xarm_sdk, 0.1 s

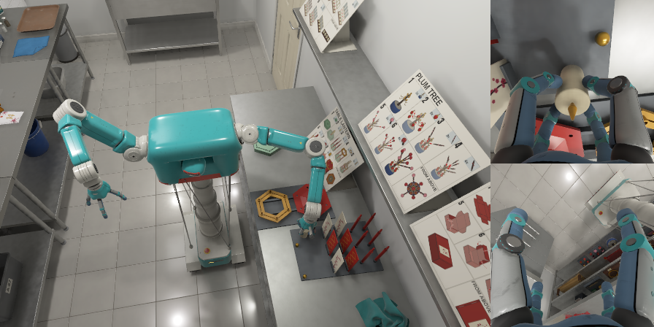R 293 -385 1284, 0 0 -100, 0 100 0, 126, tips 0 -73 123, 72 0 123, 0 72 123, -72 0 123. L 423 499 934, 1 -1 -100, 59 -80 1, 38, tips 0 26 123, 26 0 123, 0 -25 123, -26 0 123. Base. Camera 1039 72 2451, -58 10 -81, 18 98 0
right.set_servo_cartesian([292.8, -385.3, 1283.8, 180.0, -0.1, -180.0])
right.set_gripper_position(850)
right.move_thumb(0.0, -72.6, 123.2)
right.move_index(72.4, 0.0, 123.3)
right.move_middle(0.0, 72.4, 123.3)
right.move_ring(-72.4, 0.0, 123.3)
left.set_servo_cartesian([422.7, 498.5, 933.9, 179.3, -0.1, 36.5])
left.set_gripper_position(254)
left.move_thumb(0.0, 25.6, 122.9)
left.move_index(25.5, 0.0, 123.4)
left.move_middle(0.0, -25.5, 123.0)
left.move_ring(-25.5, 0.0, 123.0)
base.move(0.0, 0.0, 0.0)

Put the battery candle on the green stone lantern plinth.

right.set_servo_cartesian([292.9, -385.4, 1283.7, 180.0, 0.0, -180.0])
left.set_servo_cartesian([422.7, 498.7, 933.8, 179.3, -0.1, 36.5])
left.set_gripper_position(141)
left.move_thumb(0.0, 16.5, 119.4)
left.move_index(11.3, 0.0, 117.3)
left.move_middle(0.0, -11.8, 117.0)
left.move_ring(-11.9, 0.0, 117.0)
